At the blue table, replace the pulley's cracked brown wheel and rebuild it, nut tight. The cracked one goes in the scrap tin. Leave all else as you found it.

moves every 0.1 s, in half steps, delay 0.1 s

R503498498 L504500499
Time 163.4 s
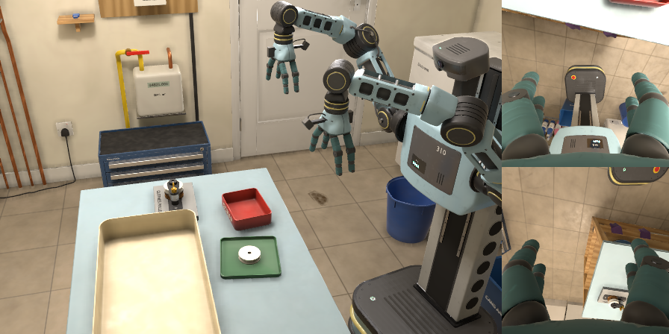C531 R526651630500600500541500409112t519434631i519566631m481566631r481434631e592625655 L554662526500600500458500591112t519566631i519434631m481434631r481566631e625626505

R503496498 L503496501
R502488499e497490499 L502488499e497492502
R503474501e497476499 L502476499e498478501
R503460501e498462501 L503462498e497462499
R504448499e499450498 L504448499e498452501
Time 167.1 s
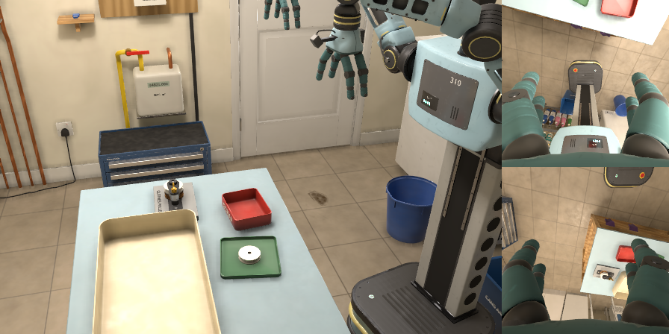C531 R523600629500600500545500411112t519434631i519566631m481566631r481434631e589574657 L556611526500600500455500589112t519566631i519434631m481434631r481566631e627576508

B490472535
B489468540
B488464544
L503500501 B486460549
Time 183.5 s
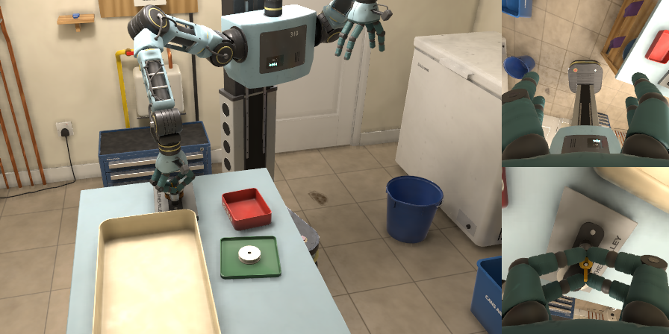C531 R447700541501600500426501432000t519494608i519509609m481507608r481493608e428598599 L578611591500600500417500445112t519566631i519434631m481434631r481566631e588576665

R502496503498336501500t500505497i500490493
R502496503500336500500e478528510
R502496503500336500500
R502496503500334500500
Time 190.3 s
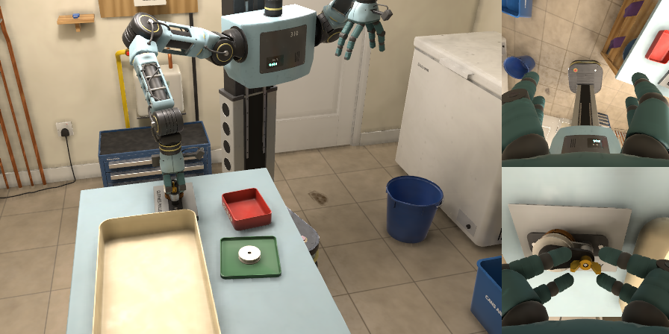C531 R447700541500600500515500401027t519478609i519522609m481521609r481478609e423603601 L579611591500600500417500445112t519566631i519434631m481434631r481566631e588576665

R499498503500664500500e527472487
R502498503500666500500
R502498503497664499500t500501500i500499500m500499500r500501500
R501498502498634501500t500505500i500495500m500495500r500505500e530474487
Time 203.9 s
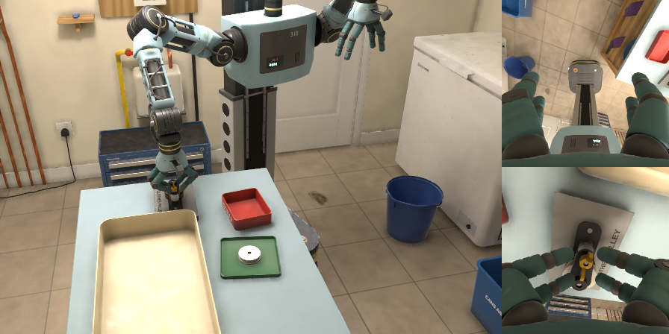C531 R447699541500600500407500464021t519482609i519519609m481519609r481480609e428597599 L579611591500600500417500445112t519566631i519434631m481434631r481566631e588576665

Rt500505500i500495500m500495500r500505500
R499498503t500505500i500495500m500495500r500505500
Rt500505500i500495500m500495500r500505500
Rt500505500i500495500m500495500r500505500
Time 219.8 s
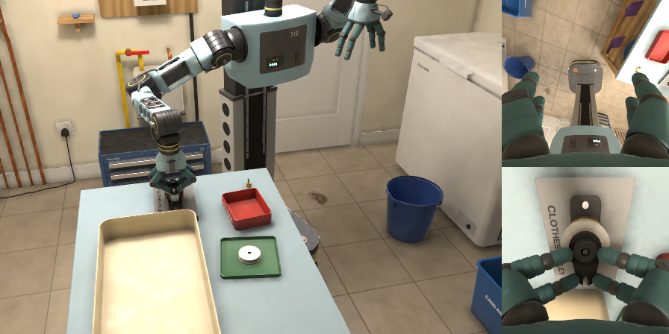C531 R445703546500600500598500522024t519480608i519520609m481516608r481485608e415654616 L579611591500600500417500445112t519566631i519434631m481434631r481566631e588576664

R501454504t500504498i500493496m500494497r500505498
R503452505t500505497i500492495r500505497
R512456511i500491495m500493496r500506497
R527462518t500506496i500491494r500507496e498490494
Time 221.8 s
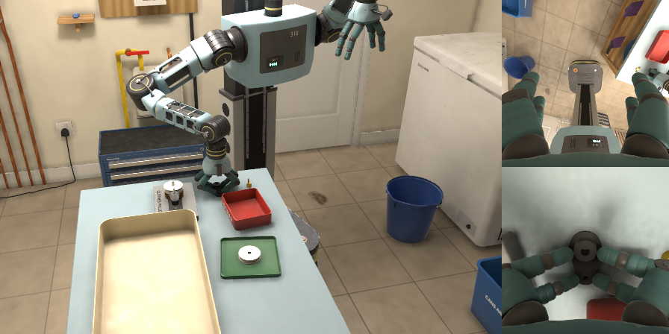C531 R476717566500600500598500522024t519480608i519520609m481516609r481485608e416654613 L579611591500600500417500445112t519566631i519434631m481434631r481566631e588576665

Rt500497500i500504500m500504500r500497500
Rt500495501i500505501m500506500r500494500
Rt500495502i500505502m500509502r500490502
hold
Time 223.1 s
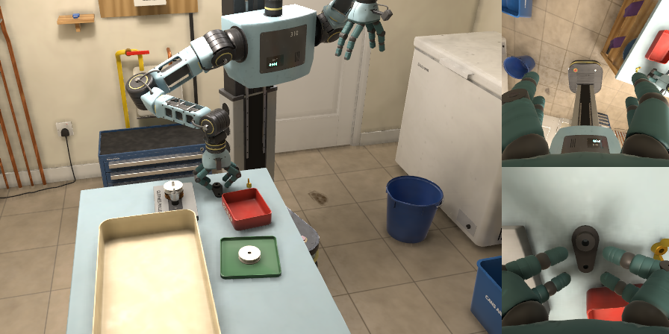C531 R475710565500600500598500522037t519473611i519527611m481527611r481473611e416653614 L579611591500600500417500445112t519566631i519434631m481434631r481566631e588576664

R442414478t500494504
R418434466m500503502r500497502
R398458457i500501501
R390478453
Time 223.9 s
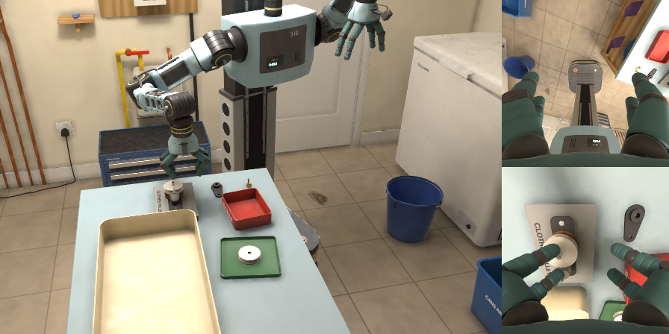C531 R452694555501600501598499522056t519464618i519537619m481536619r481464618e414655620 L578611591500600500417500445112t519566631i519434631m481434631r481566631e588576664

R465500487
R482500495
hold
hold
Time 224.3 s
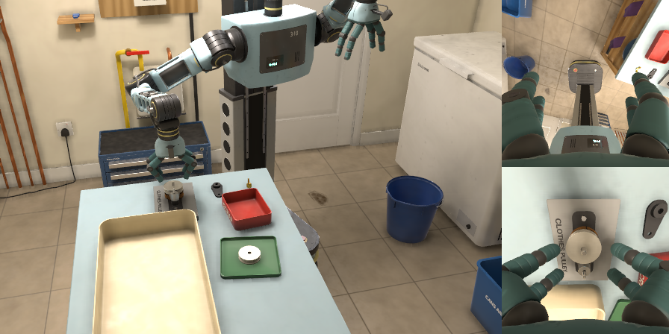C531 R444694552501600501598499522056t519464618i519536619m481536619r481464618e414655620 L579611591500600500417500445112t519566631i519434631m481434631r481566631e588576664

R499498503
hold
R499500503
R501510502
R501524502
R501540502
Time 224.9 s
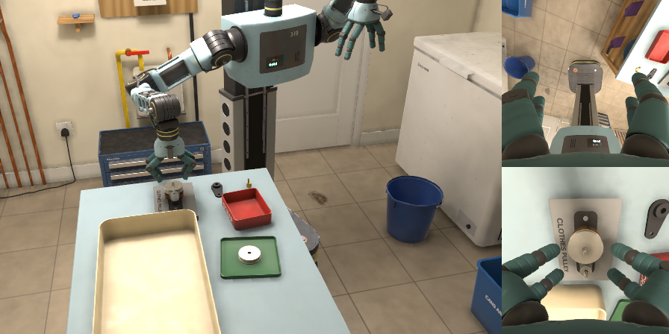C531 R444695551500600500598500522056t519464618i519536619m481536619r481464618e414655620 L579611591500600500417500445112t519566631i519434631m481434631r481566631e588576664

R499552503
R499552503498502501500
R501544504
R502528503
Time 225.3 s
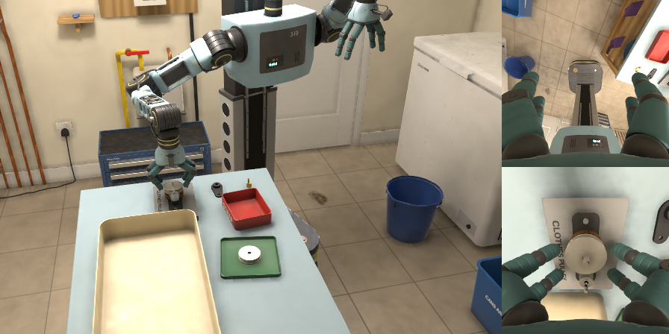C531 R444702551500600500598500521056t519464618i519536619m481536619r481464618e414656621 L579611591500600500417500445112t519566631i519434631m481434631r481566631e588576664

R501516504t500508494i500492494m500492494r500508494
R501506502
R501504502
Rt500504497i500496496m500496496r500504496
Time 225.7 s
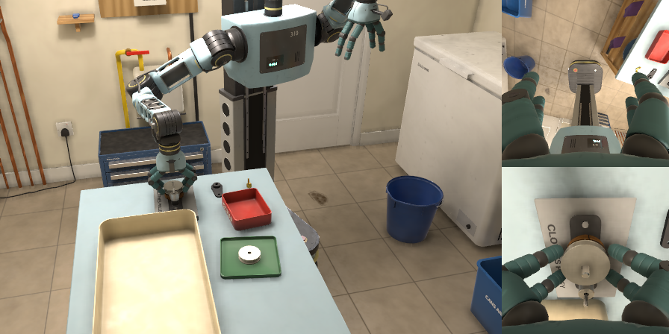C531 R444706551500600500598500521045t519470614i519531615m481531615r481469615e414657622 L579611591500600500417500445112t519566631i519434631m481434631r481566631e588576664

Rt500500501i500500499m500499500r500501499
Rt500503499i500495499m500495499r500505499
Rt500507497i500489496m500489496r500511496
Rt500511495i500484494m500485494r500515494
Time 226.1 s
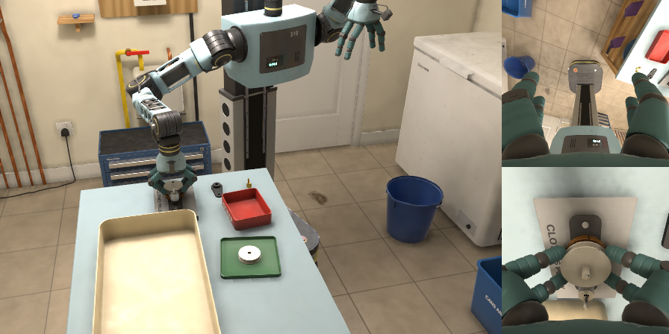C531 R444706551500600500598500521041t519472613i519529613m481529613r481472612e415657622 L578611591500600500417500445112t519566631i519434631m481434631r481566631e588576664

Rt500509496i500486494
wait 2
R499494503
R499488503
R499474503
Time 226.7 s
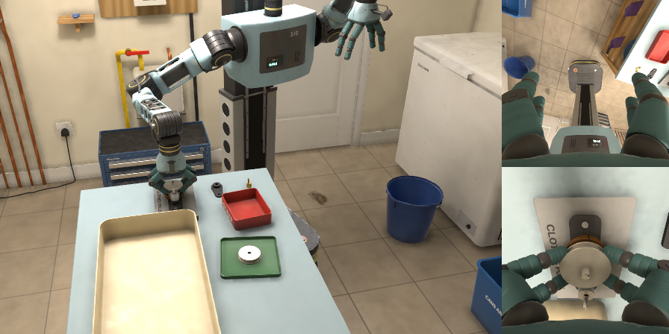C531 R444706551500600500598500521035t519475611i519526612m481525613r481475612e414657622 L579611591500600500417500445112t519566631i519434631m481434631r481566631e588576664

R499460503
R501448502
R499442503
R488446503
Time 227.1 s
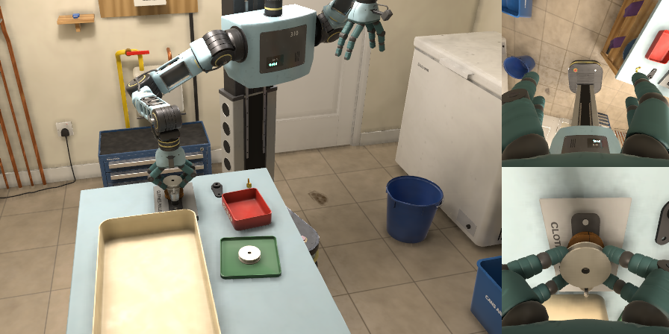C531 R444701551500600500598500521035t519475611i519526612m481525613r481475612e414656621 L579611591500600500417500445112t519566631i519434631m481434631r481566631e588576664

R471456507e493492504
R440472511e492498520
R410486516e490504533
R387496517e492506539
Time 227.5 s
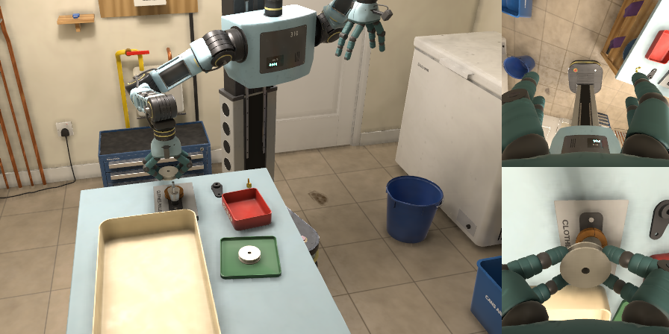C531 R440694552500600500598500521035t519475611i519526612m481525613r481475612e414655622 L579611591500600500417500445112t519566631i519434631m481434631r481566631e588576664

R373502519
R372514520
R379532520
R406558517
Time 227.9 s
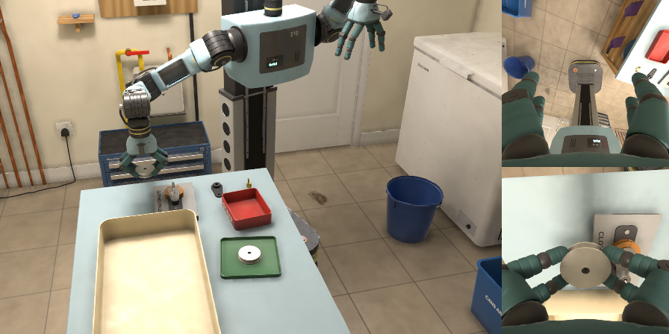C531 R422694554501600500598499521035t519475611i519526612m481525613r481475612e412657628 L578611591500600500417500445112t519566631i519434631m481434631r481566631e588576664

R434580512
R462594508
R482596505
R495582503
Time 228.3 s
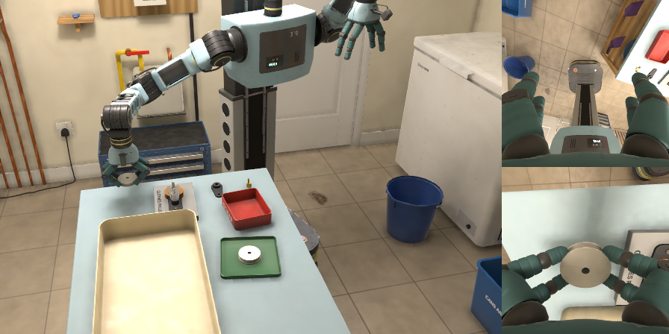C531 R409705556501600500598499521035t519475611i519526612m481525613r481475612e413658632 L578611591500600500417500445112t519566631i519434631m481434631r481566631e588576664

R499562503
R499538503
R499518503
hold
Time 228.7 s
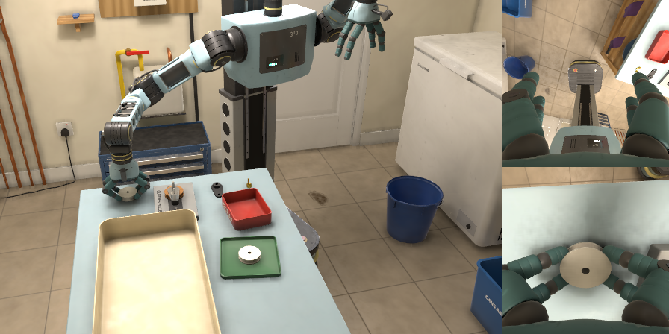C531 R408717556500600500598500521035t519475611i519526612m481525613r481475612e414661632 L579611591500600500417500445112t519566631i519434631m481434631r481566631e588576664

R501496502t500505498i500491496m500491496r500509496
R501492502t500502499i500497499m500497499r500503499
R501490502t500499501i500501501m500501501r500499501
R501490502t500497503i500505504m500505504r500496504
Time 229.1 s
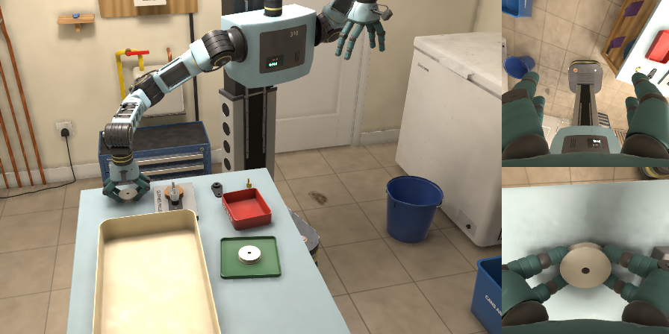C531 R408717556500600500598500521035t519474612i519526612m481526613r481474612e414661633 L579611591500600500417500445112t519566631i519434631m481434631r481566631e588576664

R501490502t500494505i500507506m500507506r500493506
hold
hold
Rt500497502i500501500m500501500r500498501
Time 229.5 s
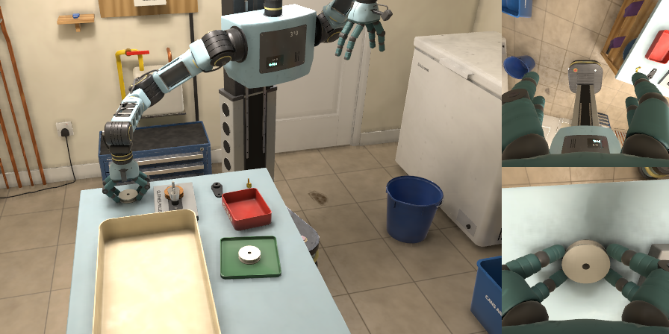C531 R408716556500600500598500521047t519469616i519533618m481532618r481468617e414660633 L579611591500600500417500445112t519566631i519434631m481434631r481566631e588576664

R501498504t500497501i500501499m500501499
Rr500499500
Rm500501499
R499496503t500499500i500501500m500501500r500498500
R501484502m500501500
R501466502
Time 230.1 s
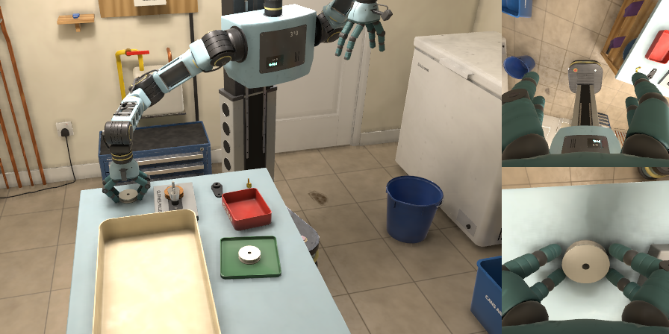C531 R408716556500600500598500521053t519465618i519534618m481534618r481466618e414661633 L579611591500600500417500445112t519566631i519434631m481434631r481566631e588576664

R503440501
R507418500t500507495i500493495m500494495r500507495
R526406495
R548406490t500506495i500494495m500494495r500506495
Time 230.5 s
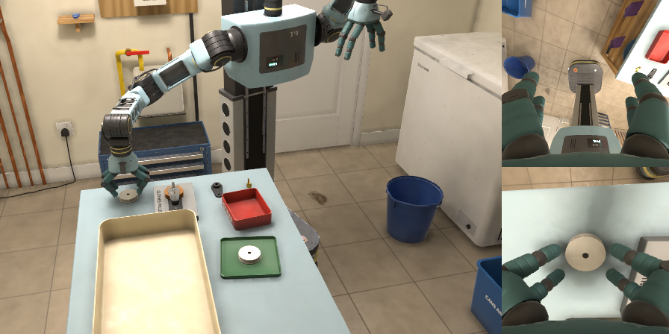C531 R409708556500600500598500521051t519466617i519534617m481534617r481466617e413659632 L578611591500600500417500445112t519566631i519434631m481434631r481566631e588576664

R579424482t500504497i500496496m500496496r500504496
R601446474t500502498m500497497r500503497e501480454
R617470471t500502499i500496498m500496498r500504498e502478448
R622484467t500500499i500499499m500499499r500501499
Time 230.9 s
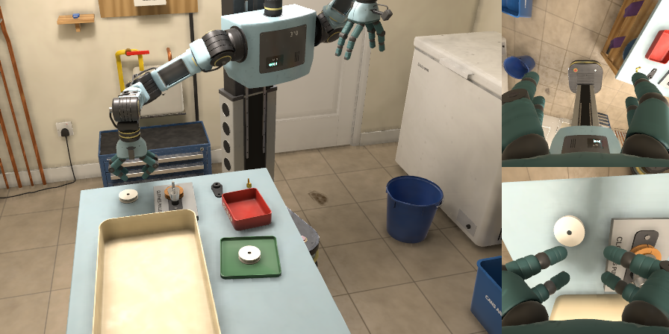C531 R419696553499600500598501521037t519473611i519527611m481527611r481473612e413657628 L579611591500600500417500445112t519566631i519434631m481434631r481566631e588576664

R619494470t500503498i500495498m500495498r500504498
R608496472t500500499i500501500m500501500r500499500
R587498479r500499500
R565498486t500499501
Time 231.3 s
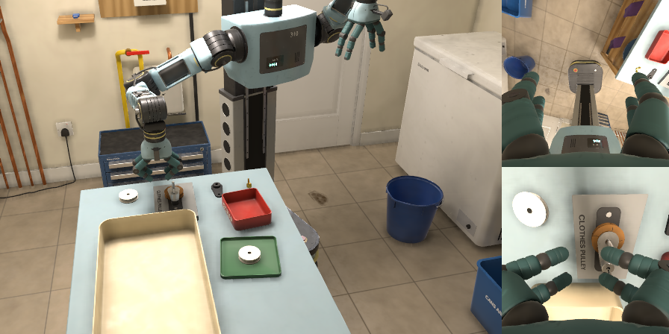C531 R437694547499600500598501521032t519475610i519524610m481524610r481476610e414653619 L579611591500600500417500445112t519566631i519434631m481434631r481566631e588576664

R538500492t500499501
hold
hold
hold
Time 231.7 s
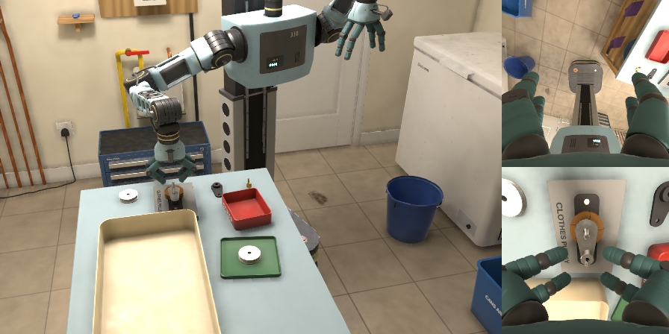C531 R445694545499600500598501521036t519474611i519526611m481526610r481474611e414650614 L579611591500600500417500445112t519566631i519434631m481434631r481566631e588576664

hold
R502512503
R502528503
R499548503
R499562503
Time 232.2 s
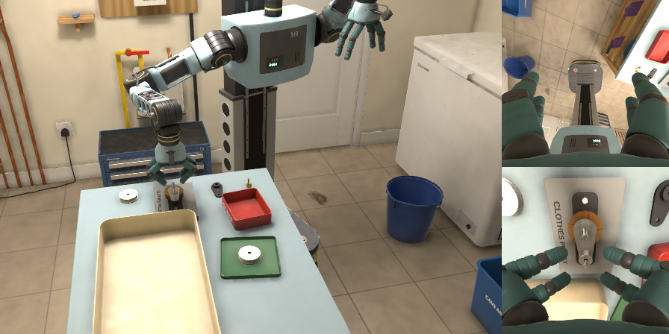C531 R446696545500600500598500521036t519474611i519526611m481526610r481474611e415651615 L579611591500600500417500445112t519566631i519434631m481434631r481566631e588576664

R499560503
R502550503
R501532502
R502518503t500503499i500497499m500497499r500503499
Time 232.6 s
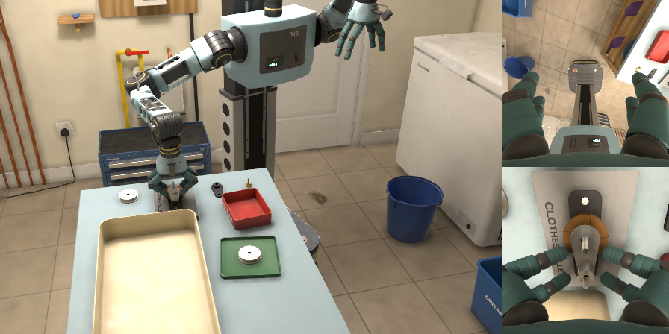C531 R445705545500600500598500521036t519474611i519526611m481526610r481474611e415652615 L578611591500600500417500445112t519566631i519434631m481434631r481566631e588576664

hold
R499502503i500497499m500497499
R499500503t500504499i500497499m500497499r500502499
Rt500506499i500494499m500494499r500506499
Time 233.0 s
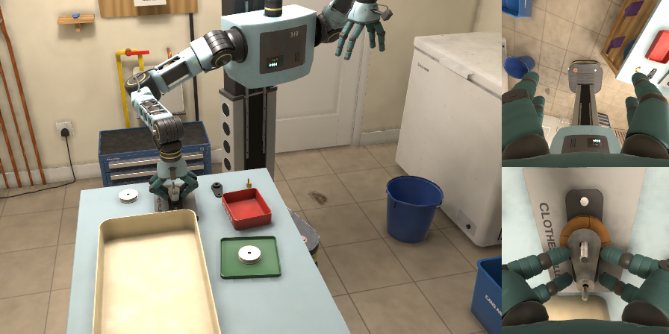C531 R446708545500600500598500521032t519476610i519524610m481524610r481476610e415653616 L579611591500600500417500445112t519566631i519434631m481434631r481566631e588576664

hold
Rt500500499i500499500m500495500r500505500
Rt500499500i500501500m500495500r500505500
Rm500501500r500505500
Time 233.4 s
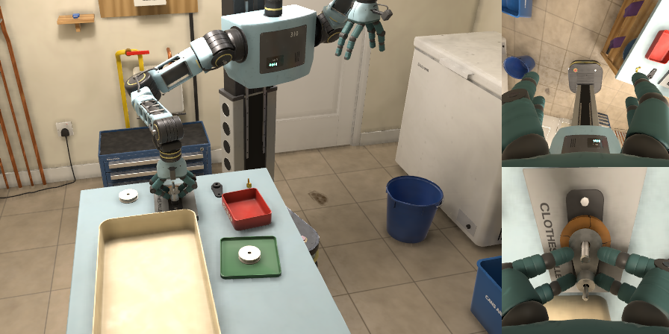C531 R446708545500600500598500521023t519480609i519520609m481519609r481482609e415653616 L579611591500600500417500445112t519566631i519434631m481434631r481566631e588576664

Rt500502500i500497499m500498499r500502499
Rt500505497i500492496m500493495r500506495
Rt500508495i500488493m500488492r500510492
Rt500508495i500487492m500488492r500511492
